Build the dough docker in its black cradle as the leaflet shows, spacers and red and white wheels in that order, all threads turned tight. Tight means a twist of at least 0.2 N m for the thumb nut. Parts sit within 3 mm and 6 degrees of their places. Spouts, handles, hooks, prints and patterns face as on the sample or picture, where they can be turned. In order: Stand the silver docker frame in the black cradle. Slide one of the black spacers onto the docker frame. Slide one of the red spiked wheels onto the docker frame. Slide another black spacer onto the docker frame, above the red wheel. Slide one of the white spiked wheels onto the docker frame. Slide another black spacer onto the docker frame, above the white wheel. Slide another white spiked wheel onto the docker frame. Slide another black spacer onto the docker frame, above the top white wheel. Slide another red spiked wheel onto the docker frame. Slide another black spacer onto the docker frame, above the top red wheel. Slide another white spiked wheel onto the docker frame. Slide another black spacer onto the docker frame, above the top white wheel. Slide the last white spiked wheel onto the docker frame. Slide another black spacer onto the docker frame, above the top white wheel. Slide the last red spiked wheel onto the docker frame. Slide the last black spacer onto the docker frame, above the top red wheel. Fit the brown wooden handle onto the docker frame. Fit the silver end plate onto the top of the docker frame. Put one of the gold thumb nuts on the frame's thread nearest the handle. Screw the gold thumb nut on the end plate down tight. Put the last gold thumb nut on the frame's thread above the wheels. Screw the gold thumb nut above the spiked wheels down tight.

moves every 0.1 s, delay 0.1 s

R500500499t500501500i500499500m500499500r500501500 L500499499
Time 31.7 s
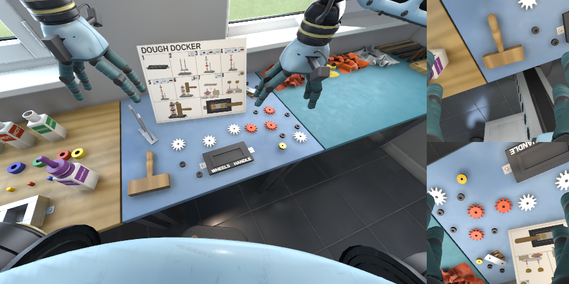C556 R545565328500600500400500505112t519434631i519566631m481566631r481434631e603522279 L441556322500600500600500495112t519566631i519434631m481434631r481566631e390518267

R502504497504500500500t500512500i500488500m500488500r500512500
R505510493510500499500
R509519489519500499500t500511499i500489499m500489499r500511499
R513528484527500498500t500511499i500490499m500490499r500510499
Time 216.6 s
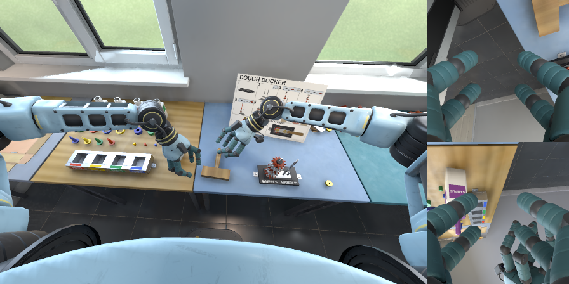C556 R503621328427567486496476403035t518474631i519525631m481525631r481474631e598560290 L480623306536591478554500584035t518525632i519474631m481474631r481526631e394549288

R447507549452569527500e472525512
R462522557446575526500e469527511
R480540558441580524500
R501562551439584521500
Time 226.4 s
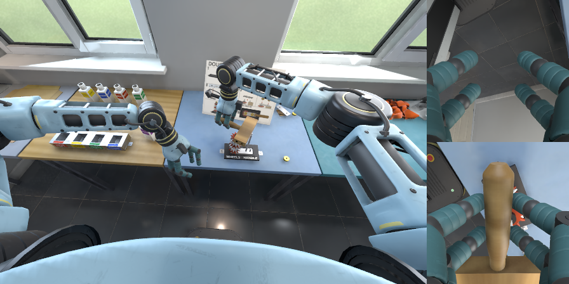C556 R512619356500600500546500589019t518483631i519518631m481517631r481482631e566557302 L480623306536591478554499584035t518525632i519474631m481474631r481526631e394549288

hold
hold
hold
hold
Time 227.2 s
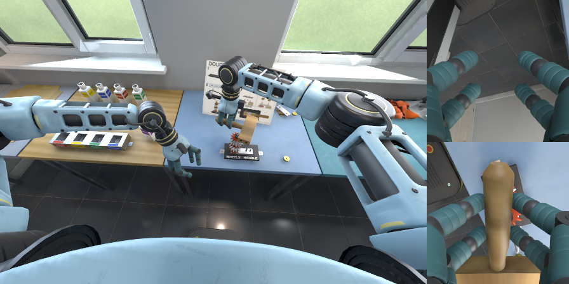C556 R515619355500600498526502597019t518483631i519518631m481517631r481482631e570558301 L480623306536591478554499584035t518525632i519474631m481474631r481526631e394549288

R527496490494445500500
R529496489494443499500e513497498
R528496489494442498500e513493497
R527496489495442497500
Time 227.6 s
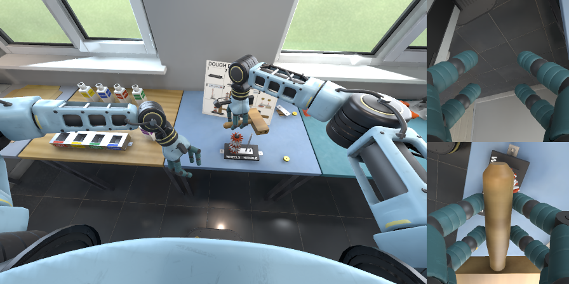C556 R525618352504600492459509591019t518483631i519518631m481517631r481482631e576557300 L480623306536591478554500584035t518525632i519474631m481474631r481526631e394549288

R527496489496442496500
R527496489496442495500
R527496489496442494500
R526496489497442493500e519491493
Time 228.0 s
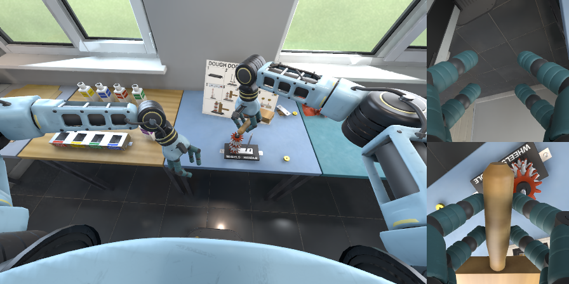C556 R534616349514599494411515542019t518483631i519518631m481517631r481482631e582555299 L480623306536591478554500584035t518525632i519474631m481474631r481526631e394549288

R526497488498442491500e520489492
R525497488499443489500e521488491
R525498487502444486500e525489488
R525498487505445484500e528488485
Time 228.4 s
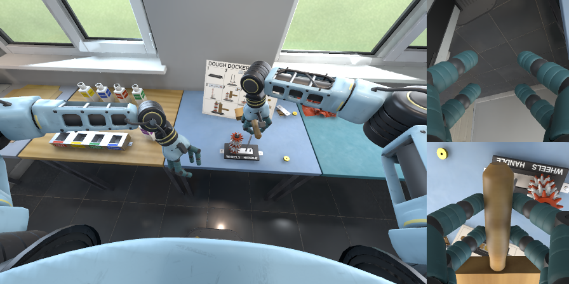C556 R544616345526596508407527475019t518483631i519518631m481517631r481482631e590551295 L480623306536591477554500584035t518525632i519474631m481474631r481526631e394549288

R524499485509446481500e530487482
R524499485514448479500
R523500484521452479500
R521501483527456479500
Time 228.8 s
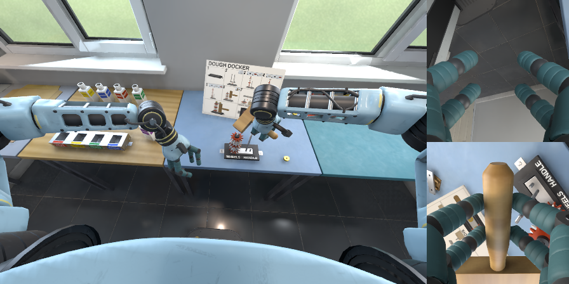C556 R553615342533584543448554434019t518483631i519518631m481517631r481482631e602547288 L480622306536591477554500584035t518525632i519474631m481474631r481526631e394549288

R519503482534460481500
R516504482540465483500e539531458 Le501500501
R513504481546472486500e533547458
R512504481549478490500e524554458
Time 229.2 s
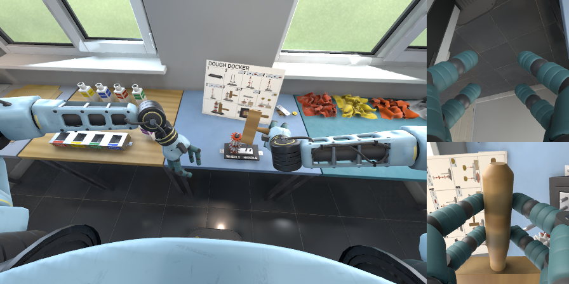C556 R559616338519548586490588453019t518483631i519518631m481517631r481483631e615555275 L480623306536591478554500584035t518525632i519474631m481474631r481526631e394550288

R509504482545484493500e513548467
R506504485537489495500e505540477
R502503490524494497500e500527488
hold
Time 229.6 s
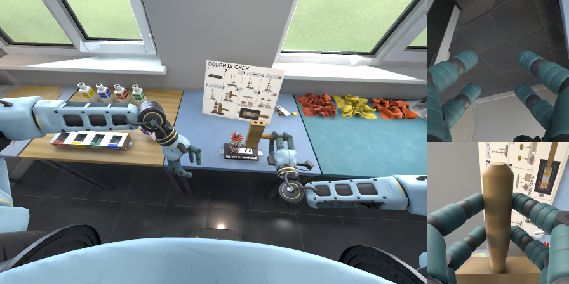C556 R561617334506504600500600496019t518483631i519518631m481518631r481483630e618570266 L480623306536591478554500584035t518525632i519474631m481474631r481526631e393550288

hold
R500499499501500501500
hold
hold
hold
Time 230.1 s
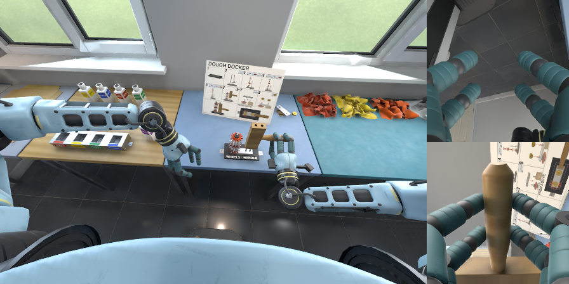C556 R561617333505500600500600500019t518483631i519518631m481518631r481483630e618571265 L480623306536591478554500584035t518525632i519474631m481474631r481526631e394550288

hold
R499500499
hold
hold
R499499499
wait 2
R502499505
R504498512e502502495
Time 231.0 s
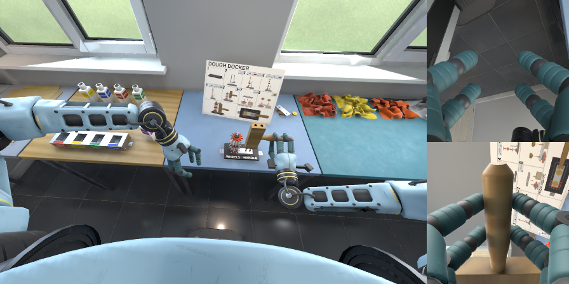C556 R561617334505500600500600500019t518483631i519518631m481518631r481483630e618571266 L480623306536591478554500584035t518525632i519474631m481474631r481526631e394550288

R508498521
R511497527
R513497531
R513497531
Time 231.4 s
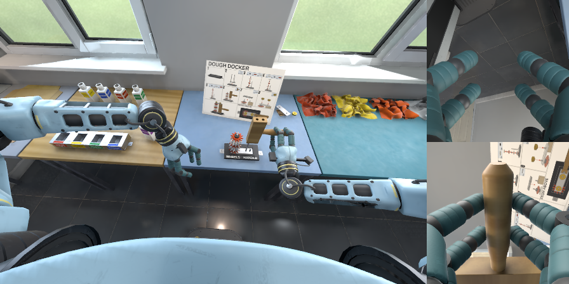C556 R564616343506500600500600500019t518483631i519518631m481518631r481483630e618571265 L480623306536591478554500584035t518525632i519474631m481474631r481526631e394550288

R511497527
R508498520
R505500511
R502504504
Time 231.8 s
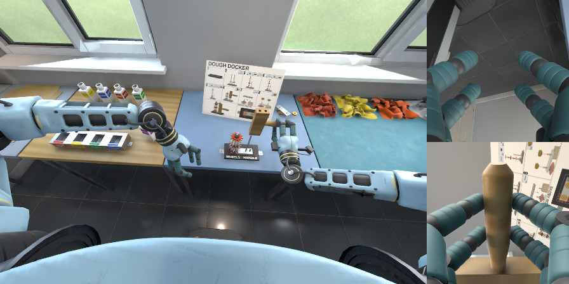C556 R568616351505500600500600500019t518483631i519518631m481518631r481483630e618570266 L480623306536591478554500584035t518525632i519474631m481474631r481526631e394550288

R501508500
R500509499499500500500
R499506499
R499503499
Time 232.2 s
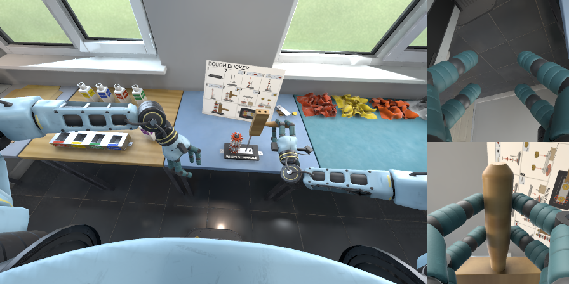C556 R568619351505501600500600499019t518483631i519518631m481518631r481483630e617571267 L480623306536591478554500584035t518525632i519474631m481474631r481526631e394550288

hold
hold
hold
R500502499
R500507499
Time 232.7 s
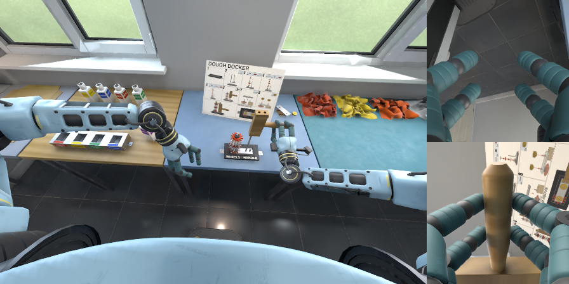C556 R568620351505501600500600499019t518483631i519518631m481518631r481483630e617571267 L480623306536591478554500584035t518525632i519474631m481474631r481526631e394550288

R500517499e493507508
R500527499e489512511
R499536499e485518512
R499543499e481523512
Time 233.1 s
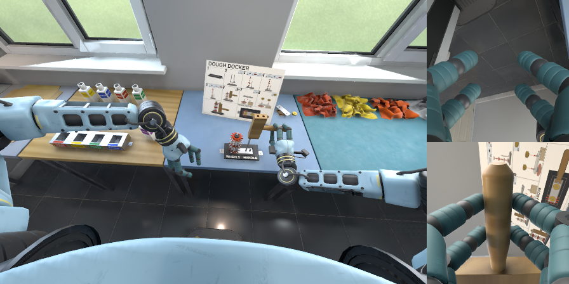C556 R568628352505501600500600499019t518483631i519518631m481518631r481483630e614575270 L480623306536591478554500584035t518525632i519474631m481474631r481526631e394550288

R499547498e479526511
R499548498e477527510
R500545498
R500540499
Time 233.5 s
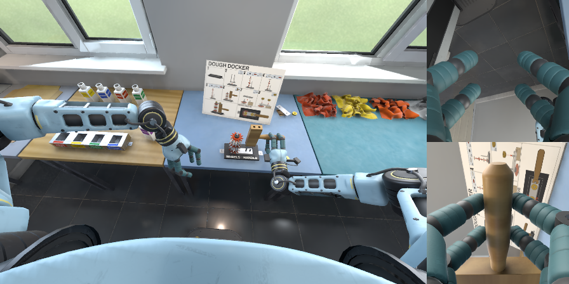C556 R568645351505500600500600500019t518483631i519518631m481518631r481483630e606584273 L480623306536591478554500584035t518525632i519474631m481474631r481526631e394550288

R500532499
R499524499
R499517498
R500511498
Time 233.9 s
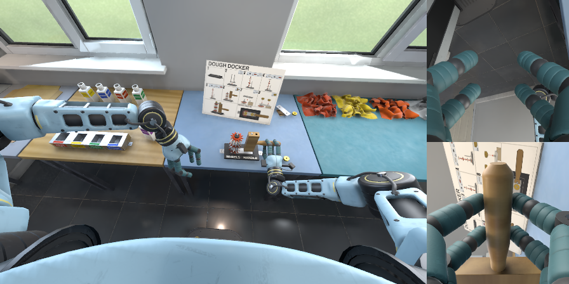C556 R568655351505501600500600499019t518483631i519518631m481518631r481483630e601591274 L480623306536591478554500584035t518525632i519474631m481474631r481526631e394550288

R500506499
Rt500513495i500476488
hold
R500499499
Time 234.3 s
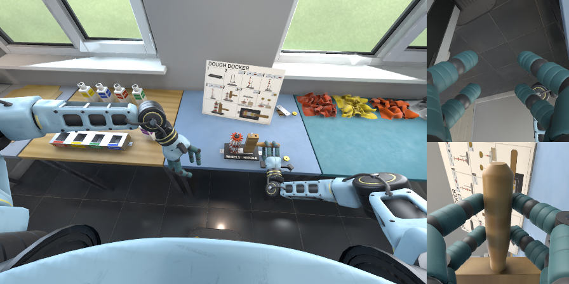C556 R568656351505501600500600499019t518483631i519517631m481517631r481482630e600592274 L480623306536591478554500584035t518525632i519474631m481474631r481526631e394550288

hold
Rt500510497i500482492m500481492r500518492
Rt500504499i500494498m500493498r500506498
Rt500499500i500501500m500501500r500499500
Rt500497500i500503500m500503500r500497500
Rt500495500i500504500m500505500r500495500
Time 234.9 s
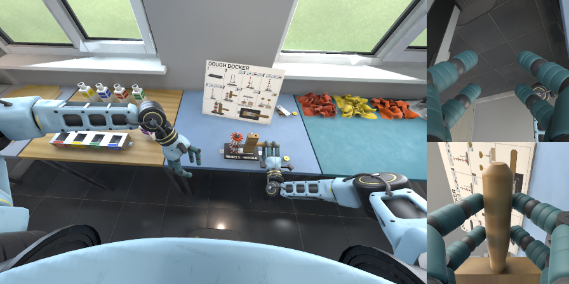C556 R568656351505501600500600499023t518480631i519520631m481520631r481480631e600591274 L480623306536591478554500584035t518525632i519474631m481474631r481526631e394550288

Rt500490500i500510500m500510500r500490500
Ri500508500r500492500
Rt500495500m500505500
Rm500502500
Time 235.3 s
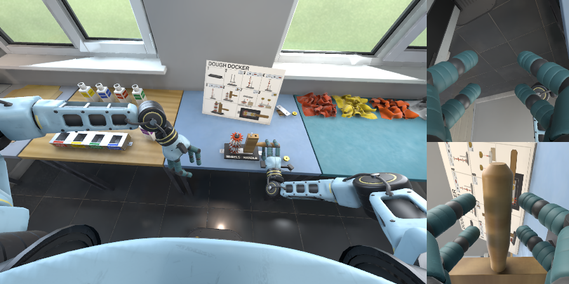C556 R568656351505501600500600499041t518471631i519528631m481528631r481472631e600591274 L480623306536591478554500584035t518525632i519474631m481474631r481526631e394550288

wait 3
R500499495
R499499491499500500500t500503500i500497500m500497500r500503500
R499495484493501501500t500504499i500493499m500493499r500506499
R499489478484503503500t500503500i500497500m500497500r500503500
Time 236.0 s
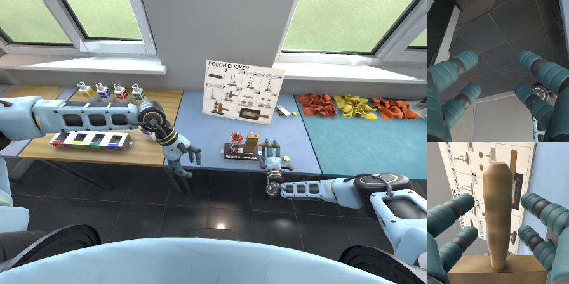C556 R568656350506502600500600498039t518473631i519528631m481527631r481472631e602590273 L480623306536591478554500584035t518525632i519474631m481474631r481526631e394550288

R500479474472509508500t500506499i500491498m500491498r500509498e536462489
R501469472463516514500t500500501i500501501m500501501r500499501e537454488
R500461472458523523500r500498501
R499457471457527530500i500504501m500504501
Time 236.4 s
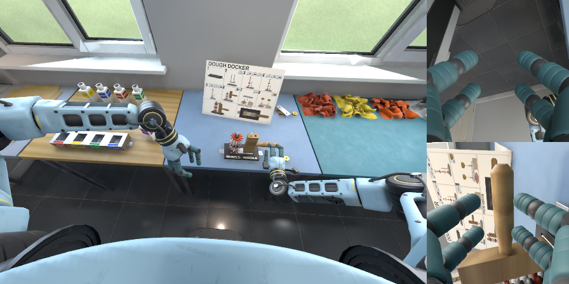C556 R569650341517537591487593465030t518476631i519523631m481522631r481477630e614576269 L480623306536591477554500584035t518525632i519474631m481474631r481526631e394550288

R500455470459528537500
R501455470463528541500
R502455470470526545500
R503457471476524547500
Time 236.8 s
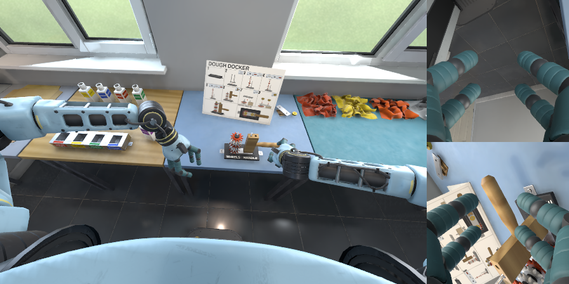C556 R570636330515582556438552441035t518475632i519526631m481525631r481475631e623562259 L480623306536591477554500584035t518525632i519474631m481474631r481526631e394550288

R503462475484519542500
R503470481490514534500
R502481489495509521500
hold
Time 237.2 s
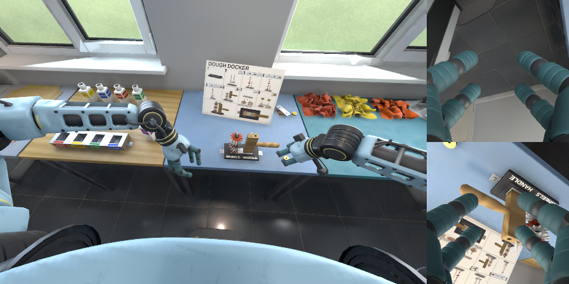C556 R570624322484591538412505452035t518475632i519526631m481526631r481474631e628556244 L479623306536591478554500584035t518525632i519474631m481474631r481526631e393550288

hold
hold
hold
hold
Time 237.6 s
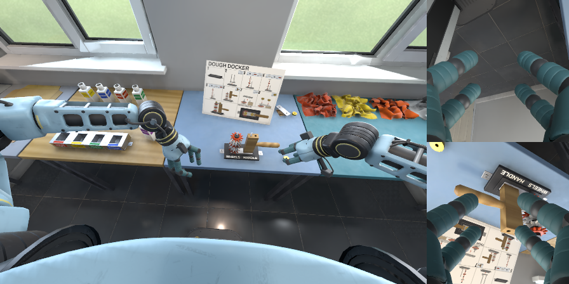C556 R571623321481591538411500454035t518475632i519526631m481526631r481474631e628556243 L480623306536591477554500584035t518525632i519474631m481474631r481526631e394550288

B504496503
B512488508
B521480514
B529473520
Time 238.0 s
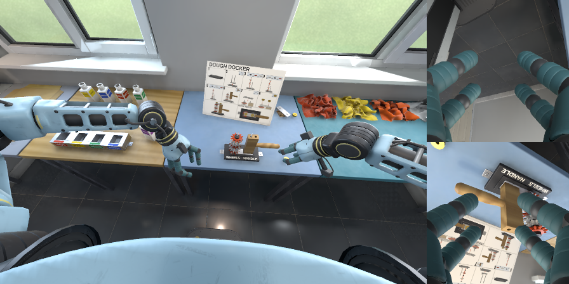C555 R571622322481591538411501454035t518475632i519526631m481526631r481474631e631556247 L480623307536591478554499584035t518525632i519474631m481474631r481526631e396550291

B536467524
B541463528
B544460530
B546457532
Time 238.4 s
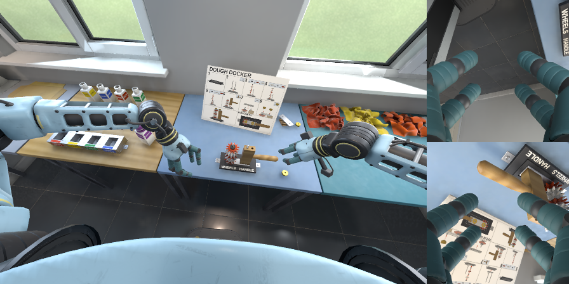C556 R570623322481591538411500454035t518475632i519526631m481526631r481474631e630556247 L479623307536591478554500584035t518525632i519474631m481474631r481526631e395550290

B547456532
B546458531
B543461529
B539465526
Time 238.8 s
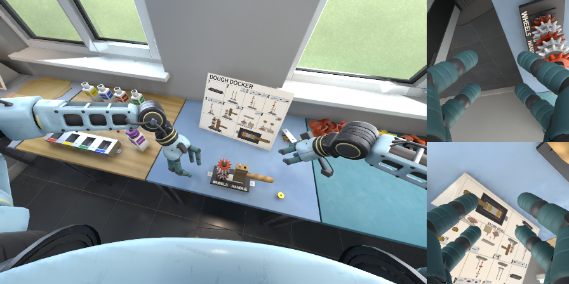C556 R570623322480591538411500454035t518475632i519526631m481526631r481474631e629556246 L479623306536591478554500584035t518525632i519474631m481474631r481526631e394550289

B533469523
B526476518
B518483512
B509491506
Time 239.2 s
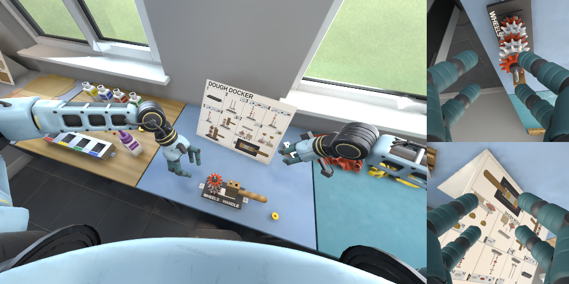C556 R570623321480591537411500454035t518475632i519526631m481526631r481474631e628555242 L479623306536591477554500584035t518525632i519474631m481474631r481526631e393549287

hold
hold
hold
hold
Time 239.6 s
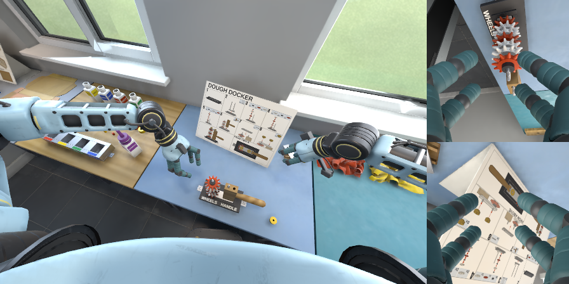C556 R570623321481591538411500454035t518475632i519526631m481526631r481474631e628556243 L479623306536591478554499584035t518525632i519474631m481474631r481526631e394550288

hold
hold
hold
hold
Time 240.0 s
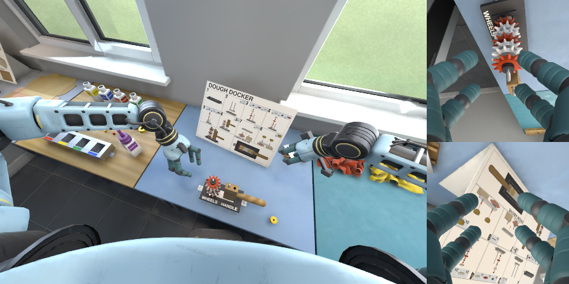C556 R570623321480591537411500454035t518475632i519526631m481526631r481474631e628556242 L479623306536591477554500584035t518525632i519474631m481474631r481526631e393550288

hold
hold
hold
hold
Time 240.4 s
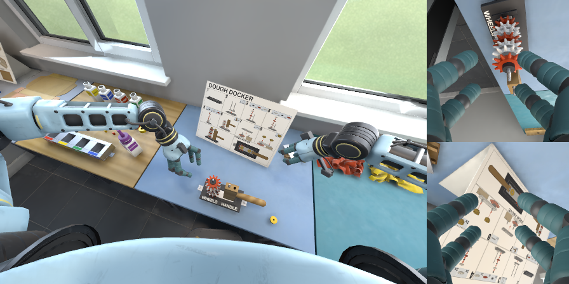C556 R571623322481591538411500454035t518475632i519526631m481526631r481474631e628556243 L480623306536591478554500584035t518525632i519474631m481474631r481526631e394550288

R508508505497501499500t500495500i500505500m500505500r500495500 L491500509
R517517512494503497500 L480500521
R529531521490505495500 L465500537
R537540529487507494500 L456500547
